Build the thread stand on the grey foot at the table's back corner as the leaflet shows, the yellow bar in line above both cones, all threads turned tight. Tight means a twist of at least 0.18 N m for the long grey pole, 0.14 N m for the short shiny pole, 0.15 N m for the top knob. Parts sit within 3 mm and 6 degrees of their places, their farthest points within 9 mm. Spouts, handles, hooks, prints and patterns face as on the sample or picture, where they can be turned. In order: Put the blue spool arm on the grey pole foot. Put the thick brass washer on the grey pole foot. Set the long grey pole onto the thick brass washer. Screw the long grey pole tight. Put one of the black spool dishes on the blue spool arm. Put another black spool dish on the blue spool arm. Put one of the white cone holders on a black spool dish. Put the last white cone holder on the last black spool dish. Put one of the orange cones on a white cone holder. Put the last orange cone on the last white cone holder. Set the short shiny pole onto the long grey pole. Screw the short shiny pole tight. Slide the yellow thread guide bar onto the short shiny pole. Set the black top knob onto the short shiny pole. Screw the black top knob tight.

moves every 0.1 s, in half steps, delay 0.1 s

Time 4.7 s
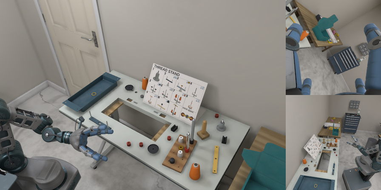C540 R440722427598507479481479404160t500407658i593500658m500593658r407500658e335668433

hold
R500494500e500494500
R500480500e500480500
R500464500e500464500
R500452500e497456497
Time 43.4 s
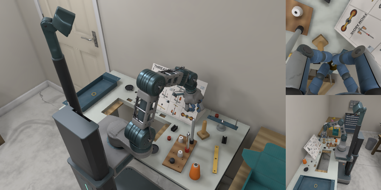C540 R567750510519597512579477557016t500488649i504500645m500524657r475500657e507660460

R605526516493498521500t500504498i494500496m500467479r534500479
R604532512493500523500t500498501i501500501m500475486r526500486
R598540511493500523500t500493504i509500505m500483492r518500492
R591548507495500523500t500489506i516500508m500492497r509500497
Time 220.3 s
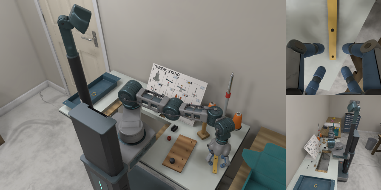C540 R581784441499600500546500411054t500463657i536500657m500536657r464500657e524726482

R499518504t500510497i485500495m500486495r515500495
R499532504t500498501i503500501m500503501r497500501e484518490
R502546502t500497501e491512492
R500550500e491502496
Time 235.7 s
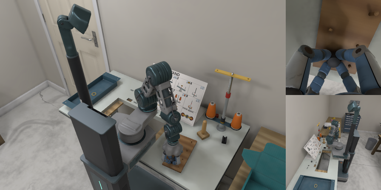C540 R522794452500600500546500411021t500481656i520500657m500521657r480500657e508662478

R500488500m500458467
R500466500i459500468r541500468
R507444506500492500500
R516430512498482498500
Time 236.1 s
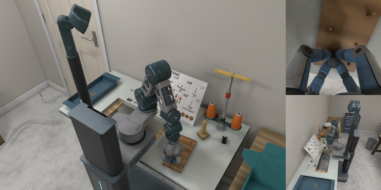C540 R522789452500600500547500412020t500481656i520500657m500520657r480500657e505659483

R531426517497468497500
R544424524497454495500
R553424530495444495500
R557424530493440494500
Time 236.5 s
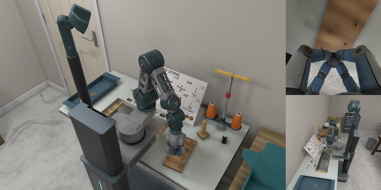C540 R530773456503600497568496427020t500481656i520500657m500520657r480500657e497655498

R557424532493440494500
R557424530493440496500
R557424530493440496500
R557426532493440496500
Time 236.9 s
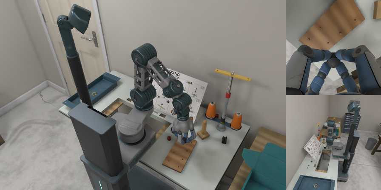C540 R542757462508599494593490464020t500481656i520500657m500520657r480500657e490653507

R555428532491438496500
R552430534490436498500
R550432533490434498500
R550434533492432498500
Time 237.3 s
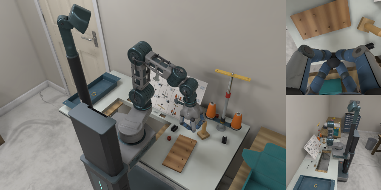C540 R553741469513599492599487510020t500481656i520500657m500520657r480500657e486653510

R548436535492432498500
R547438537490430498500
R547438537488430498500
R548438535488430498500
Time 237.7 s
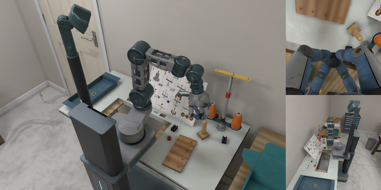C540 R564728477518598493581489558020t500481656i520500657m500520657r480500657e487653510

R548440535488430498500
R548440535488430498500t500526483m500458466
R547438537486430497500
R545438536484430497500
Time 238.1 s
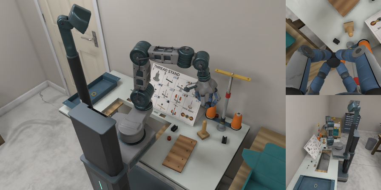C540 R573716483522597495547494588020t500481656i520500657m500520657r480500657e490653509

R545438536484432497500
R547440537484432497500
R548440535484430497500
R547440537482430496500
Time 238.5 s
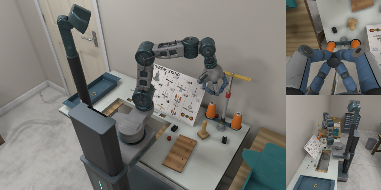C540 R584701492527596496492506599020t500481656i520500657m500520657r480500657e498654507

R547440537482432496500
R545446538482434496500
R544454532482434498500e554498456
R540464531484430501500
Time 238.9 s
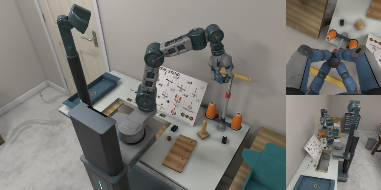C540 R594688500530595497446520582020t500481656i520500657m500520657r480500657e510655503

R538472531485428505500
R534482532484426509500
R530492533485428511500t500526484i458500467r542500467
R524500530489430512500
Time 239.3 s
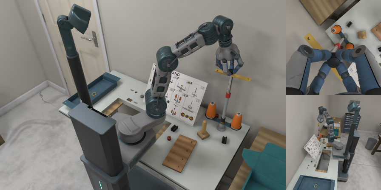C540 R601683506527596500412525540020t500481656i520500657m500520657r480500657e525656494

R521502525493434513500
R520504523494438511500
R516512520496452509500
R510520512498472510500
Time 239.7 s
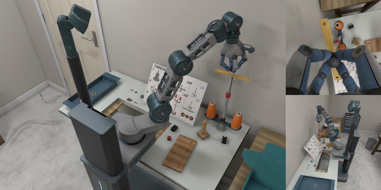C540 R605683511517598504402517495020t500481656i520500657m500520657r480500657e539662493

R505518505498488508500
hold
hold
hold
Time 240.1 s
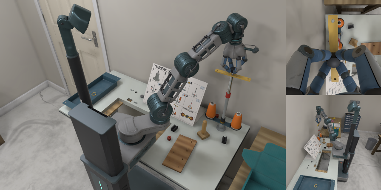C540 R606686513512599504402513486020t500481656i520500657m500520657r480500657e541663493

hold
hold
R500504500500500502500
R502508498497500503500
R504512499497500505500
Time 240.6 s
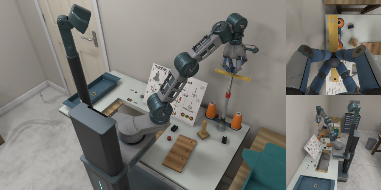C540 R606686513512599504402513486020t500481656i520500657m500520657r480500657e542663493

R502512500
R500512502499500504500t500525485m500457466
R500510500499500504500
R502510500
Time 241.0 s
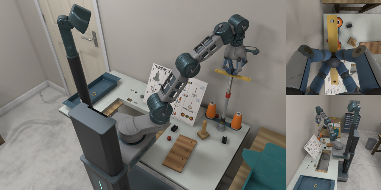C540 R606689513509600503401509486020t500481656i520500657m500520657r480500657e544665494

hold
hold
hold
Rt500515493i474500485m500474484r526500485
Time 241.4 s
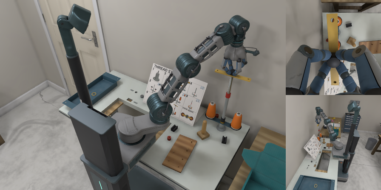C540 R607690513508600503401508486020t500481656i520500657m500520657r480500657e544665494

Rt500501500i497500499m500497499r503500499
Rt500498500i502500500m500502500r498500500
Rt500496500i504500500m500504500r496500500
Rt500495499i507500499m500506500r494500499
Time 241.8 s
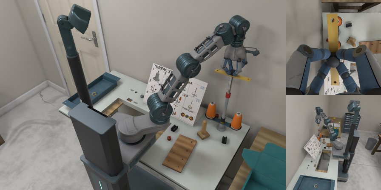C540 R607690513508600503401508486027t500477657i522500657m500523657r477500657e544665494

Rt500493500i507500500m500507500r493500500
Rt500496500m500505500r495500500
Rt500498501i502500501
hold
R500498500
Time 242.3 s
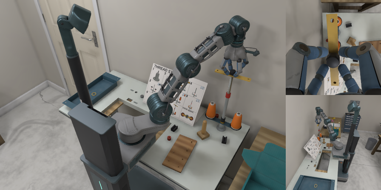C540 R607690513508600503401508486039t500471657i529500657m500529657r471500657e544665494

R500496500500500498500
hold
hold
hold
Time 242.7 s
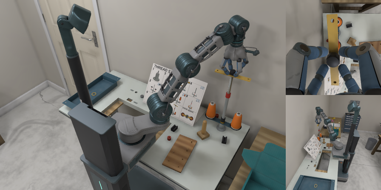C540 R607690513509600503401509486039t500471657i529500658m500529657r471500657e543664494

R500502500500504500500t500504500i495500500m500497501r504500501
R500500500500506500500t500505500m500496501
R500500500500508500500t500505500i495500500m500496500r504500500
R500500500502516500500t500505500i495500500m500495500r506500500
R500500500505550503500t500503499i494500498m500494498r506500498
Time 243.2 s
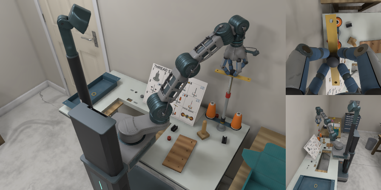C540 R607690512509600502401509491030t500476657i524500658m500526658r475500658e543664494

R500500502507588504500t500512494i480500490m500480490r520500490
R500500500507608504500t500519490i472500483m500472484r529500483
R500498500508612502500t500517491i474500485m500474486r527500485
R500498500508612502500t500519490i471500482m500471482r531500481
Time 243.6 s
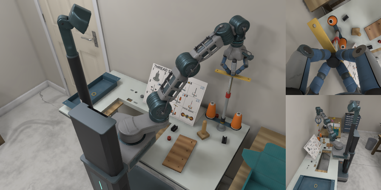C540 R607690513508600503410506543022t500480656i520500656m500521656r478500657e543665496

R500498500510612502500m500470482
R500498500510612502500i470500482
R500496500508612502500t500518490i471500482
R500498500508612502500
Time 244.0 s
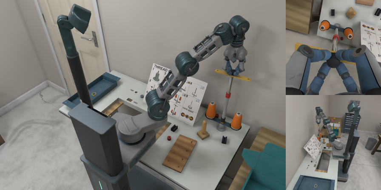C540 R607690513508600502480499598022t500481656i519500656m500521656r479500657e543666500

R502498500510612502500
R502496500510614502500e504504499
R502496500508614502500i470500481m500469480r531500480
R502498498508612500500e499498496
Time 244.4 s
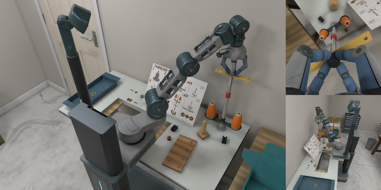C540 R606690513507600501558495581021t500481655i520500656m500521657r479500656e545667501

R502498498510612500500
R502496498510612500500e499498496
R502496498510612500500t500518490i468500479m500467478r532500479
R500496498510612500500t500519490
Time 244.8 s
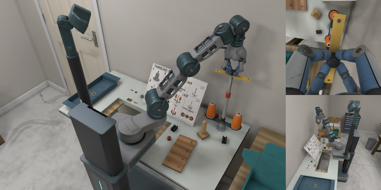C540 R606690513506600501599493513021t500481655i520500656m500521657r479500656e545667500

R500496498510612500500e499498496
R502496498508612500500i467500478m500466477r532500479
R502496498508612500500e497496495
R500496498510614500500
